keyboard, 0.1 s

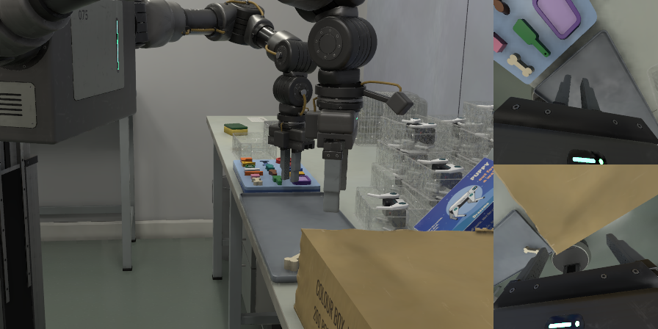R 130 248 926, 0 100 0, -22 0 -98, 110. L 112 387 1590, 0 100 1, 69 0 -72, 20. Camera 452, 0 22 98, 100 -2 0

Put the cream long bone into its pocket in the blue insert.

L> a1 s29 q1
